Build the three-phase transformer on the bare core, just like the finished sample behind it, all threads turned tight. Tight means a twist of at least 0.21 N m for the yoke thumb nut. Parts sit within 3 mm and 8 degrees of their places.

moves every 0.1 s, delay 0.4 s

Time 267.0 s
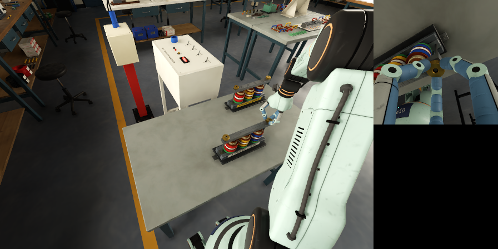C549 R596630375500600500582500443021t500482645i517506645m484511647e562522310

R499500498500498500500t500499500i500499500m501500500
R500500498500479500500t500498500i502501500m498501500
R500500499500458500500t500496500i503503500m496501500
R500500499500448500500t500492500i506506500m491504500
R500500500500446500500t500491500i507508500m492503500
R500500500500447500500t500494501i505506501
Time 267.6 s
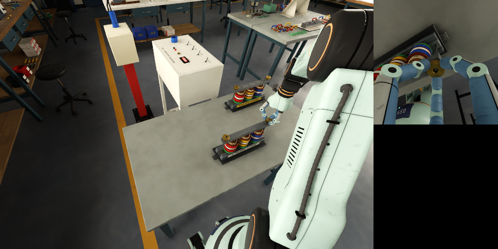C549 R596630375500600500583500444022t500481646i518506646m484512647e562522310

R500500500500447500500i502503501m498500500
R500500500501446501500
R500500500501447501500i499501500
R500500500500446500500
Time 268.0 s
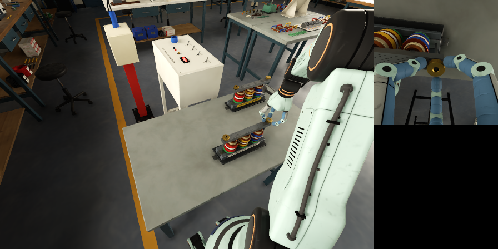C549 R596630375500600500598500521040t500472646i524512646m476515647e562522310

R500500500500447500500
R500500500500446500500
R500500500501446500500
R500500500501447500500
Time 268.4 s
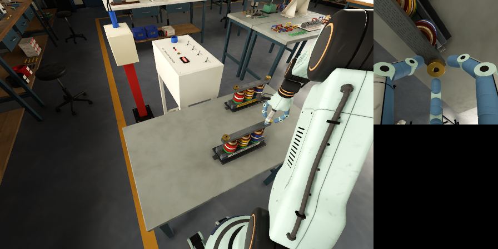C549 R596630375500600500552500585042t500471647i525514647m475515647e562522310

R500500500500447500500
R500500500500446500500
R500500500500447500500
R500500500500446500500
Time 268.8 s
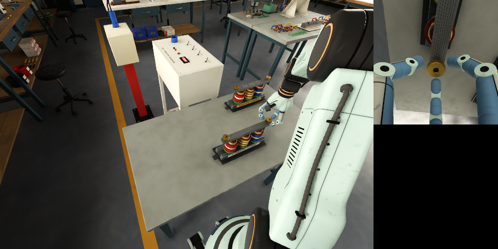C549 R596630375500600500484500599042t500471647i525515647m475515647e562522310

R500499500501450500500
R500492500501468500500
R498486499500488500500
R488486495500493500500
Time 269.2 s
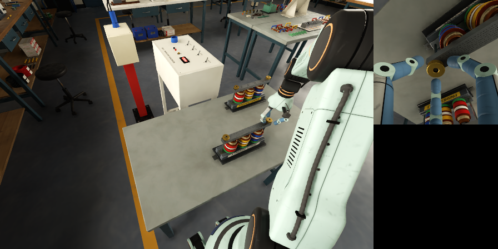C549 R596630375500600500412500548042t500471647i525515647m475515647e562522310

R477488490500489500500
R469493486500485500500
R466498484500483500500
R465500484500482500500
